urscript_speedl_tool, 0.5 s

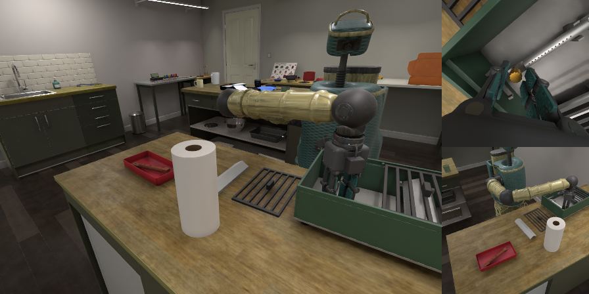R 287 359 486, 1 100 0, 100 -1 5, 33. Camera 453, -2 39 92, 100 4 0

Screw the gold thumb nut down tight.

speedl(in_tool([0.000, 0.000, 0.000, 0.00, 0.00, 0.00]), a=5)
rq_move(255)
